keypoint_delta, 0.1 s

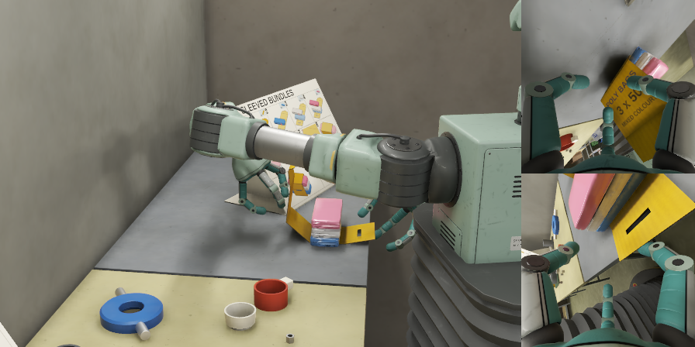R 256 634 1474, -79 57 -23, 59 81 0, 93, tips 0 -54 147, 48 28 147, -47 27 147. L 32 600 1561, 54 84 -9, 55 -27 79, 60, tips 0 38 139, 33 -19 140, -33 -19 140. Base. Camera 674, 0 32 95, 100 1 0

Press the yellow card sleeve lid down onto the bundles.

R500498503503496498493492498t500500500i500500500m500501500 L505501499509493503507497494t500503503i502499503m498499503 B500500500
